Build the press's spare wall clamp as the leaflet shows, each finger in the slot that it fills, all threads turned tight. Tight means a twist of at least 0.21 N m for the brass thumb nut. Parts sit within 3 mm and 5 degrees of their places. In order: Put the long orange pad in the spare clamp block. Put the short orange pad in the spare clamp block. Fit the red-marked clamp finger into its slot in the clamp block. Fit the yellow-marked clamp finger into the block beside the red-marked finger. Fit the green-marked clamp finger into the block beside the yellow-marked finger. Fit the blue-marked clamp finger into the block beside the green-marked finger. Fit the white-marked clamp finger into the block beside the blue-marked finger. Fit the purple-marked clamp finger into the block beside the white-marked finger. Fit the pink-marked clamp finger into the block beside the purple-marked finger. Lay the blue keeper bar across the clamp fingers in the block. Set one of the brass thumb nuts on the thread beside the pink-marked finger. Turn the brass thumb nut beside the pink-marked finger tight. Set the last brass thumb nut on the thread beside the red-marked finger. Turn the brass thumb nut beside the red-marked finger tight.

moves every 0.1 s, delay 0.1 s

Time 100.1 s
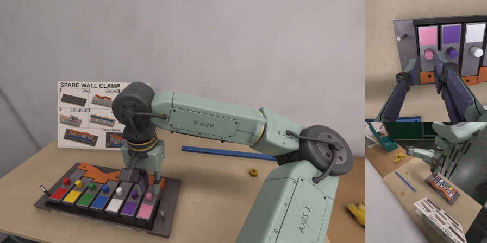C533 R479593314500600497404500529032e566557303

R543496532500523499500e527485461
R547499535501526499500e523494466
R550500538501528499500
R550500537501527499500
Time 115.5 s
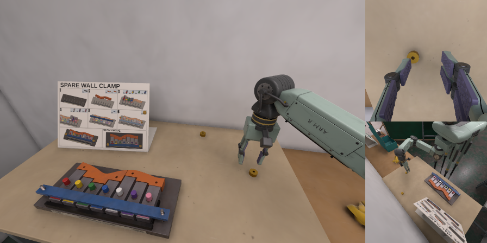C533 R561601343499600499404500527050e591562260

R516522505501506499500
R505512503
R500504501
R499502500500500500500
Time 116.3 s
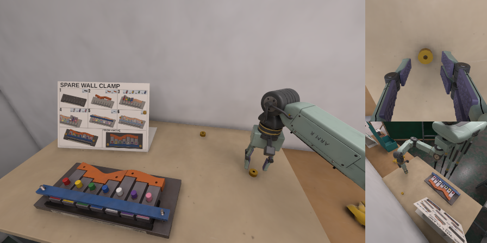C533 R565608344500600500405500532050e592565260

R501509499e501502497
R501517499e501503498
R500520500e502508498
R500515500
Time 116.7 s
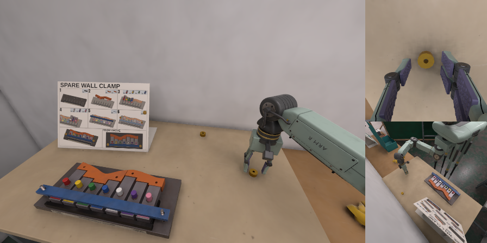C533 R565614344500600500405500532050e592567259

R500509500
R500505500
R500503500500500500460
R500501500500500500460
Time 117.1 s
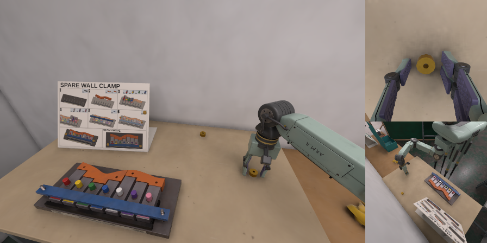C533 R565617344500600500405500532048e593569259

R500500500500500500460
R500500500500500500460
R500500500500500500462
hold
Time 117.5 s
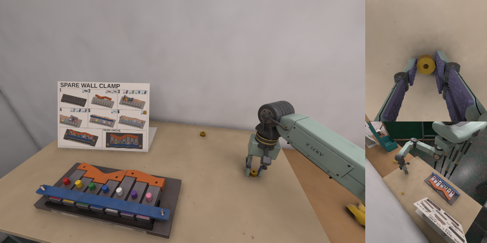C533 R565617344500600500405500532028e593569259

hold
hold
R500498500
R499493500
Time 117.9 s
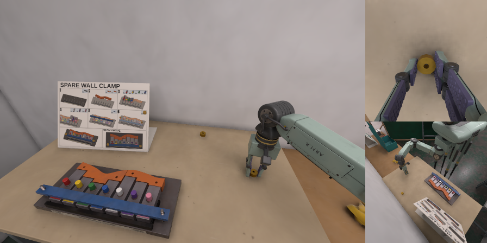C533 R565616344500600500405500532027e593569259

R496484498500498500500
R489470495500494500500
R479459489500487500500
R465457481500479500500e493470495
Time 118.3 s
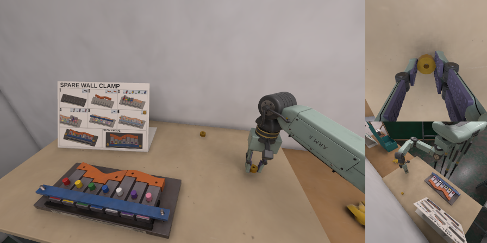C533 R561605341500600500403500523027e592563258

R454464475499473500500e492468493
R448479472499470500500e495482498
R446492471499469501500
R446498471499469501500
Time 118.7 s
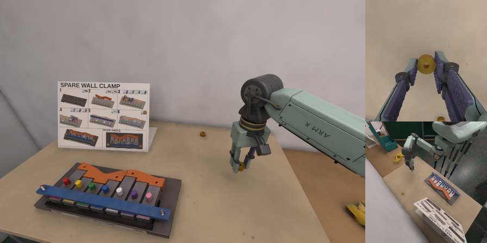C533 R539595330501600501402501479027e589555257

R446500471499468501500
R444500470499467501500
R445501470499468501500e493499526
R446501471499469501500e489500534
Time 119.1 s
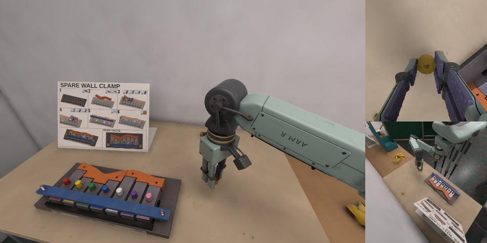C533 R516595317501600500422501437027e587555266

R445500471499468501500e485503544
R446500472499469501500
R450501473499471501500
R459501478500476501500
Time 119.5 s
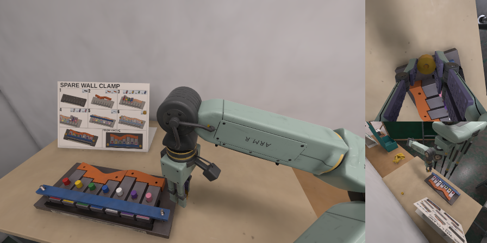C533 R493595304501600500459501409027e579554285

R473502486499484501500
R485505492499492501500
R494506497500497501500
hold
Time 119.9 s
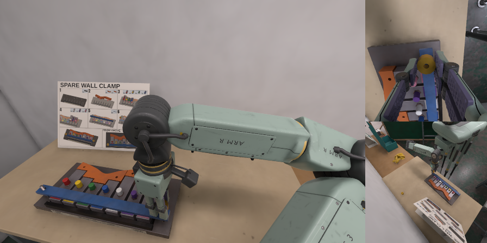C533 R486596300500600500473500404027e574553292

hold
hold
R500500500500500501500
R500501501501500505500
R500502501501500507500e511513491
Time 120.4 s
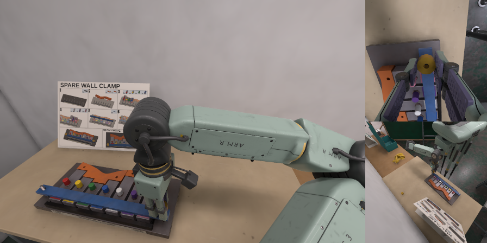C533 R486597300498600500473500404027e575556292

R500503500
R500504500
R500505500
R500505500
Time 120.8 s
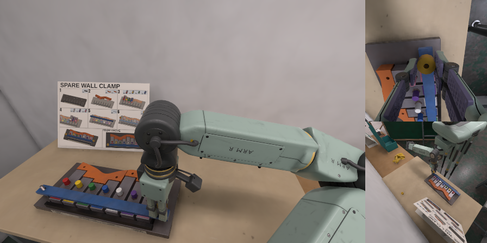C533 R486599300493600501473499404027e577558290

R500505500
R500506500
R500505500
R500504500
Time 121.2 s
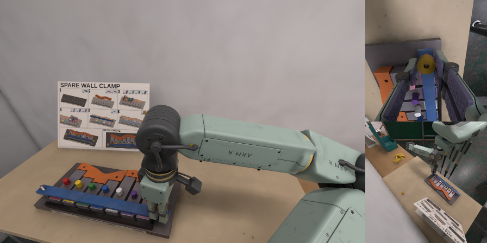C533 R486601300493600501473499404027e578559290

hold
hold
R500501501498523501500
R500501501497546501500e503472477
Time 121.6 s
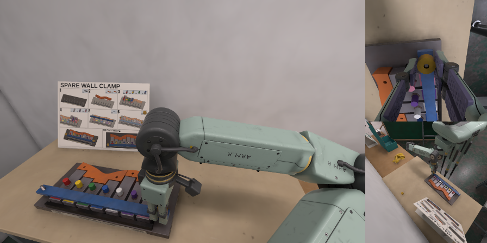C533 R486601300493600501469499405027e578557289

R500501500496554501500e502478481
R500501500496554501500e501486488
R500501500496554502500e501496495
R500501500496556502500e501499497
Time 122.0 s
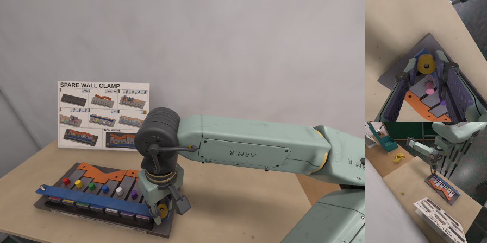C533 R486601300494600502411495455027e578549283

R499501500495555502500e501502500
R499501500495554502500e501502500
R499501500496554502500e502505501
R498501500497554502500e502502499
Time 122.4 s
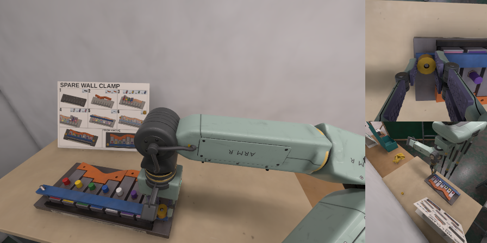C533 R486601300494600501411494544027e578549283

R498500500497555502500e501502499
R498500500497554502500e501501499
R498500500496554502500e501503501
R498500501496554502500e500504503
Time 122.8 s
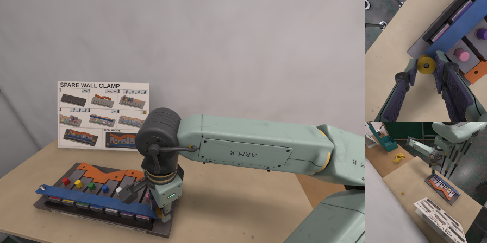C533 R486601300494600501463497593027e578550282

R497500501496554502500e500502502
R497500501496555501500e499496499
R497500502496555502500e499500500
R498500502497556502500e501502500
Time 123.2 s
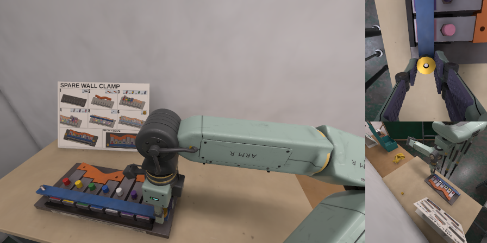C533 R486602300494600501541502591027e578549282

R498500502497555502500e501503501
R498500502496554502500e501504502
R498500503496554502500e501504502
R498500503497554502500e501499498
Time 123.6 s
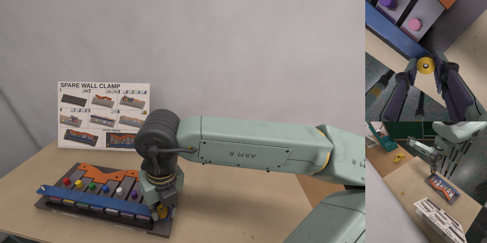C533 R486602300494600501595505532027e578549283

R499500503497556502500e502501498
R499500503497556502500e502501498
R499500503497554502500e503503499
R500500503497554502500e502506501
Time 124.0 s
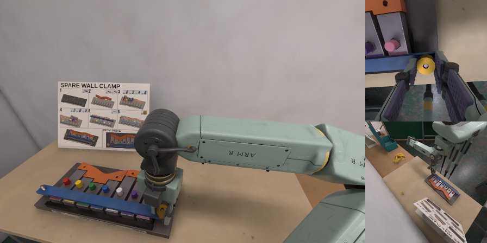C533 R486602300494600500588505452027e578549283

R500500503497555502500e500495493
R500501502497547501512
R500501502500510500500
R500500501503469500500e502523517
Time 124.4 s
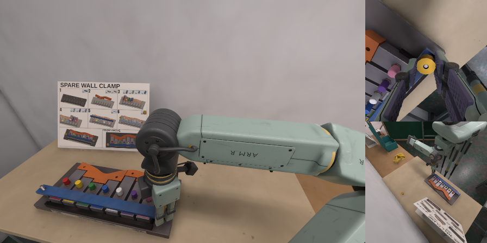C533 R486602300493600501541503409035e578546280

R500500501504449500500
R500500500504446499500
R500500500504447499500e495534526
R500500500504445499500e495526520
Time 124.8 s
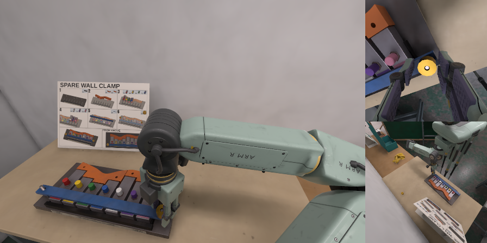C533 R486602300493600501593507464039e578561291

R500500500504445499500e496513511
R500500499504445499500e498504504
R500500500504447499500e500499500
R500500500504446499500e501495497
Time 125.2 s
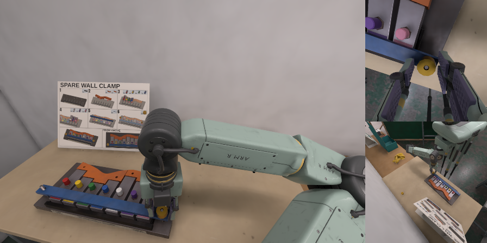C533 R486602300493600501594507535039e577565294

R500500500504446499500e501495497
R500500500504446499500e500501501
R500500500504446499500e500504503
R500500500504446500500e500501499
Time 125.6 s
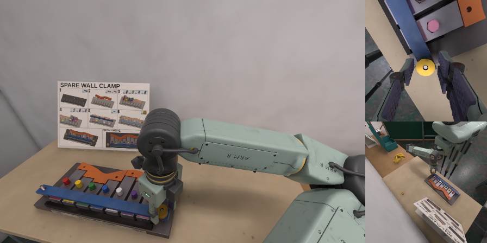C533 R486602300493600501539502592039e577564294

R500500500503446499500e501500500
R500500500503447499500e499503503
R500500500504445499500e500500500
R500500500504446500500e501497497
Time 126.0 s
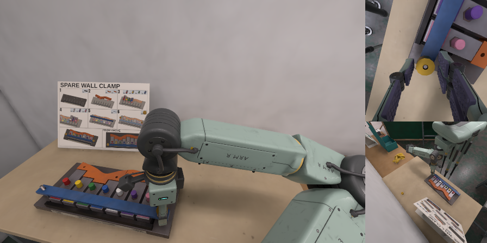C533 R486602300493600501452496587039e577565294

R500500500504446499500e501497498
R500500500504446499500e500499500
R500500500504445499500e499502502
R500500500504446499500e499502502
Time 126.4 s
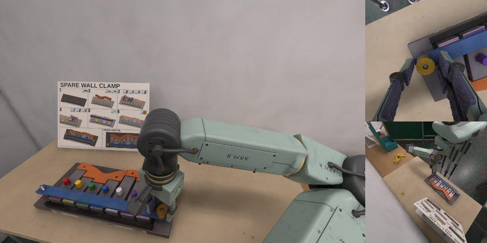C533 R486602300493600501406493534039e577564293

R500501500504446499500e501501500
R500500500503446499500e500499500
R500500500503445499500e502497498
R500500500504446500460e500504501
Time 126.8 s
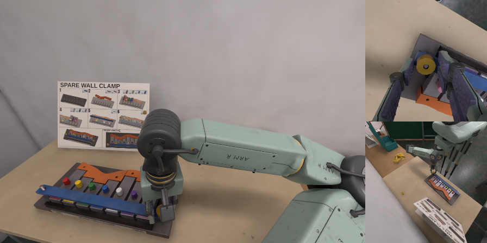C533 R486602300493600501411494455039e577564293

R500500500504446500500
R500500500504448499500e491528520
R500500501502468499500
R500500500501489499500
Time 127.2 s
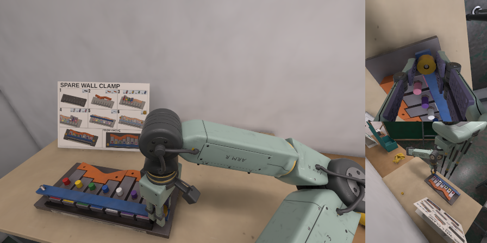C533 R486602300493600501466498406028e574573299

hold
hold
hold
hold
R500500500499523500500
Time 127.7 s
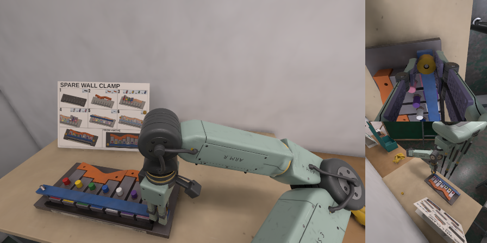C533 R485602300493600501469499405027e574573299

R500500500497545501500e509470479
R500500500496554501500
R500500500495554501500
R500500500495554502500
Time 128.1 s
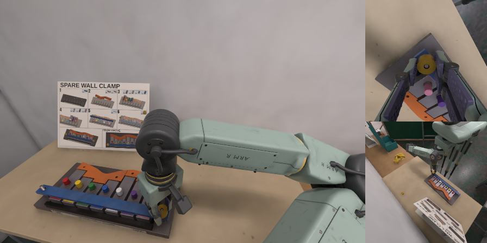C533 R486602300494600501409495459027e577559290

R500500500496555502500e504466471
R499500500496553502500e502480482
R499500500496554502500e501497495
R499499500496555502500e502503500
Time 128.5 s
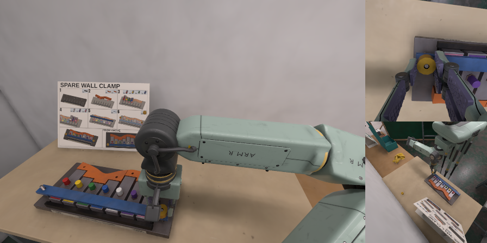C533 R486602300494600501408494538027e578550283

R499499500497555502500e501500498
R498499500497554502500e501501499
R498499500497553501500e500501501
R498499500496554502500e499502501
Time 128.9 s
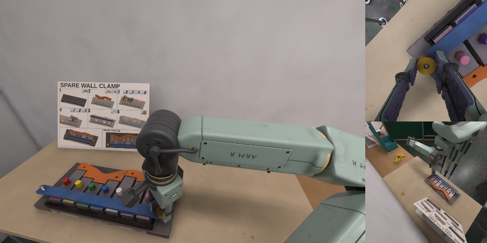C533 R486602300494600501464497593027e578549282

R498499501496555502500e500502501
R498499501496554502500e500504503
R497499501496554502500e500501501
R497498502496554502500e500502502
